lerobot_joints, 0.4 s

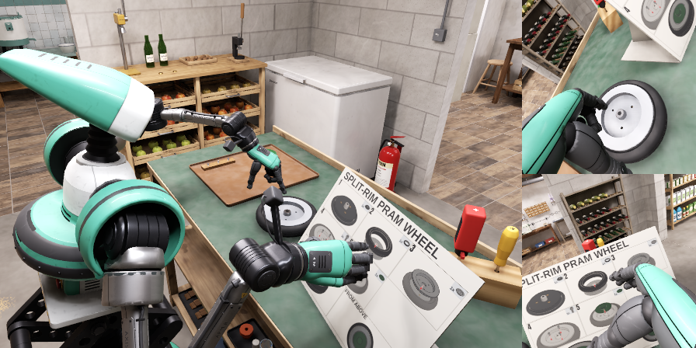R joints -15 36 77 139 79 -77 61, 376 -433 1058, 64 52 -56, 68 -73 9, 96, tips 15 -12 123, 21 106 124, 4 106 125, -13 107 122, -28 104 102. L joints 105 38 -86 106 81 -59 21, 527 -6 928, 0 -1 -100, -64 77 -1, 66, tips 15 9 124, 17 -102 125, 6 -43 83, -10 -40 66, -22 -39 59. Torso joints 172. Base. Camera -52 -812 1523, 50 72 -48, 82 -57 0
{"right_j1.pos": -14.6, "right_j2.pos": 36.4, "right_j3.pos": 76.5, "right_j4.pos": 139.5, "right_j5.pos": 78.6, "right_j6.pos": -77.0, "right_j7.pos": 61.0, "right_grip.pos": 100, "right_thumb_x.pos": 14.9, "right_thumb_y.pos": -12.0, "right_thumb_z.pos": 123.1, "right_index_x.pos": 21.1, "right_index_y.pos": 105.6, "right_index_z.pos": 124.2, "right_middle_x.pos": 3.9, "right_middle_y.pos": 106.3, "right_middle_z.pos": 125.3, "right_ring_x.pos": -12.6, "right_ring_y.pos": 106.7, "right_ring_z.pos": 121.6, "right_little_x.pos": -28.1, "right_little_y.pos": 104.4, "right_little_z.pos": 102.2, "left_j1.pos": 105.1, "left_j2.pos": 37.9, "left_j3.pos": -86.2, "left_j4.pos": 105.6, "left_j5.pos": 80.9, "left_j6.pos": -59.1, "left_j7.pos": 20.9, "left_grip.pos": 69, "left_thumb_x.pos": 15.0, "left_thumb_y.pos": 8.5, "left_thumb_z.pos": 124.0, "left_index_x.pos": 16.6, "left_index_y.pos": -102.3, "left_index_z.pos": 125.0, "left_middle_x.pos": 5.6, "left_middle_y.pos": -43.3, "left_middle_z.pos": 82.9, "left_ring_x.pos": -10.0, "left_ring_y.pos": -40.4, "left_ring_z.pos": 66.2, "left_little_x.pos": -21.6, "left_little_y.pos": -39.1, "left_little_z.pos": 59.1, "t1.pos": 171.8, "forward.pos": 0.0, "left.pos": 0.0, "turn_left.pos": 0.0}

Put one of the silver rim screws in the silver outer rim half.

{"right_j1.pos": -14.6, "right_j2.pos": 36.4, "right_j3.pos": 76.5, "right_j4.pos": 139.5, "right_j5.pos": 78.6, "right_j6.pos": -77.0, "right_j7.pos": 61.0, "right_grip.pos": 100, "right_thumb_x.pos": 14.9, "right_thumb_y.pos": -12.0, "right_thumb_z.pos": 123.1, "right_index_x.pos": 21.1, "right_index_y.pos": 105.6, "right_index_z.pos": 124.3, "right_middle_x.pos": 3.9, "right_middle_y.pos": 106.3, "right_middle_z.pos": 125.3, "right_ring_x.pos": -12.6, "right_ring_y.pos": 106.7, "right_ring_z.pos": 121.6, "right_little_x.pos": -28.1, "right_little_y.pos": 104.3, "right_little_z.pos": 102.2, "left_j1.pos": 105.2, "left_j2.pos": 38.1, "left_j3.pos": -86.1, "left_j4.pos": 105.7, "left_j5.pos": 81.2, "left_j6.pos": -59.3, "left_j7.pos": 20.8, "left_grip.pos": 72, "left_thumb_x.pos": 15.0, "left_thumb_y.pos": 10.2, "left_thumb_z.pos": 124.0, "left_index_x.pos": 15.4, "left_index_y.pos": -100.5, "left_index_z.pos": 125.5, "left_middle_x.pos": 5.9, "left_middle_y.pos": -43.8, "left_middle_z.pos": 74.5, "left_ring_x.pos": -10.0, "left_ring_y.pos": -40.6, "left_ring_z.pos": 66.2, "left_little_x.pos": -21.2, "left_little_y.pos": -39.5, "left_little_z.pos": 58.8, "t1.pos": 171.8, "forward.pos": 0.1, "left.pos": -0.1, "turn_left.pos": 0.0}
